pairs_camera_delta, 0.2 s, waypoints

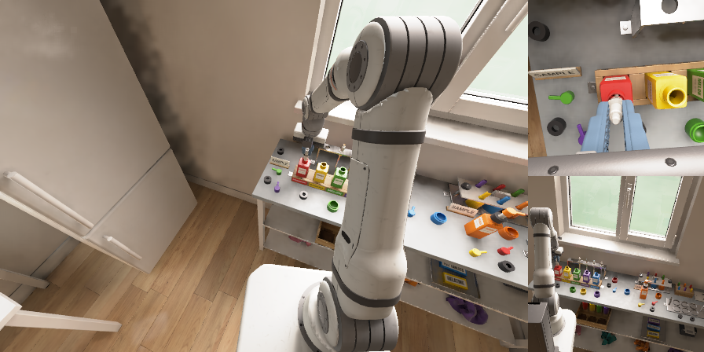R 168 -97 815, 6 49 87, 93 29 -23, 13. Base. Camera 750, 0 -62 -79

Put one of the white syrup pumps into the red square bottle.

position x=+0 y=+10 z=+12 rotation rx=+0.1 ry=+0.0 rz=+0.0 grip=-3 | base forward=-1 left=+0 turn_left=+0.0
